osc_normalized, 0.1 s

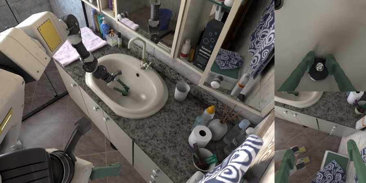R 427 -9 1272, 14 41 -90, 97 -25 4, 124. L 410 667 719, 69 2 -72, 3 -100 -1, 27. Camera 553 -154 1770, -5 62 -79, 99 10 2

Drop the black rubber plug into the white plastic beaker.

[0.000, 0.000, 0.000, 0.000, 0.000, 0.000, -1.00, -0.005, 0.001, 0.005, -0.012, 0.001, -0.011, 0.56]
